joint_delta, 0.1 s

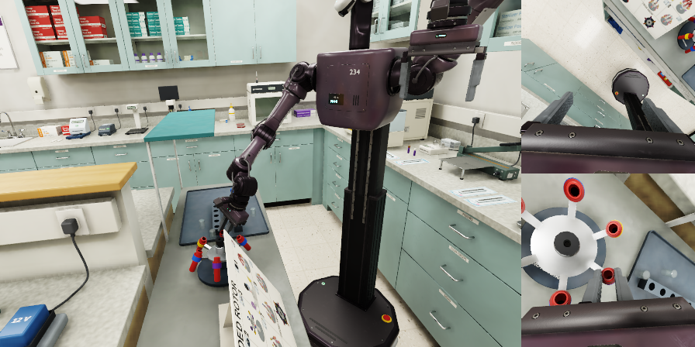R joints 31 22 -42 69 -42 -78 74, 570 -224 115, 26 -39 -89, -5 -92 39, 19. L joints -7 144 20 100 -84 54 117, 421 354 608, 0 0 -100, 0 -100 0, 110. Torso joints 940. Base. Camera 1098 518 684, -66 -66 -36, -70 72 -5

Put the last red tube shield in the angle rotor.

R501500499499501501499511 L499500500499500500500500 B500500500
